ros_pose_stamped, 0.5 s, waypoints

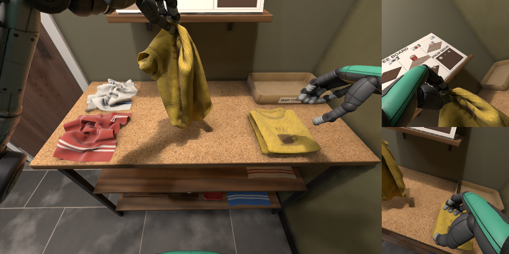R 425 -271 1026, 6 44 -89, 100 -2 6, 57, tips 15 13 125, 21 84 125, 4 86 125, -12 85 122, -27 85 110. L 552 40 1156, 50 -39 -78, -62 47 -63, 1, tips 15 -38 125, 21 -54 127, 4 -52 127, -12 -48 122, -28 -49 109. Base. Head 0 38. Camera 158 0 1255, 67 0 -74, 0 -100 0
right_pose: {position: {x: 0.4255, y: -0.2708, z: 1.0258}, orientation: {x: -0.691, y: -0.685, z: -0.182, w: 0.140}}
right_gripper: {position: 0.0570}
right_thumb: {thumb_x: 0.0154, thumb_y: 0.0129, thumb_z: 0.1245}
right_index: {index_x: 0.0210, index_y: 0.0840, index_z: 0.1249}
right_middle: {middle_x: 0.0040, middle_y: 0.0857, middle_z: 0.1251}
right_ring: {ring_x: -0.0124, ring_y: 0.0854, ring_z: 0.1217}
right_little: {little_x: -0.0265, little_y: 0.0846, little_z: 0.1104}
left_pose: {position: {x: 0.5516, y: 0.0403, z: 1.1565}, orientation: {x: -0.419, y: 0.844, z: -0.301, w: 0.145}}
left_gripper: {position: 0.0005}
left_thumb: {thumb_x: 0.0148, thumb_y: -0.0376, thumb_z: 0.1254}
left_index: {index_x: 0.0213, index_y: -0.0540, index_z: 0.1265}
left_middle: {middle_x: 0.0039, middle_y: -0.0524, middle_z: 0.1267}
left_ring: {ring_x: -0.0125, ring_y: -0.0478, ring_z: 0.1221}
left_little: {little_x: -0.0279, little_y: -0.0485, little_z: 0.1091}
base: {forward: 0.0000, left: 0.0000, turn_left: 0.000}
head: {pan: 0.000, tilt: 0.661}

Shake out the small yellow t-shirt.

right_pose: {position: {x: 0.4569, y: -0.2319, z: 1.0137}, orientation: {x: -0.660, y: -0.646, z: -0.304, w: 0.234}}
right_gripper: {position: 0.0597}
right_thumb: {thumb_x: 0.0146, thumb_y: 0.0095, thumb_z: 0.1247}
right_index: {index_x: 0.0210, index_y: 0.0847, index_z: 0.1254}
right_middle: {middle_x: 0.0040, middle_y: 0.0837, middle_z: 0.1244}
right_ring: {ring_x: -0.0125, ring_y: 0.0852, ring_z: 0.1217}
right_little: {little_x: -0.0271, little_y: 0.0865, little_z: 0.1090}
left_pose: {position: {x: 0.5493, y: 0.0397, z: 1.2011}, orientation: {x: -0.420, y: 0.848, z: -0.291, w: 0.143}}
left_gripper: {position: 0.0000}
left_thumb: {thumb_x: 0.0200, thumb_y: -0.0756, thumb_z: 0.1066}
left_index: {index_x: 0.0191, index_y: -0.0316, index_z: 0.1163}
left_middle: {middle_x: 0.0049, middle_y: -0.0395, middle_z: 0.1199}
left_ring: {ring_x: -0.0124, ring_y: -0.0476, ring_z: 0.1219}
left_little: {little_x: -0.0277, little_y: -0.0493, little_z: 0.1091}
base: {forward: 0.0002, left: 0.0001, turn_left: -0.001}
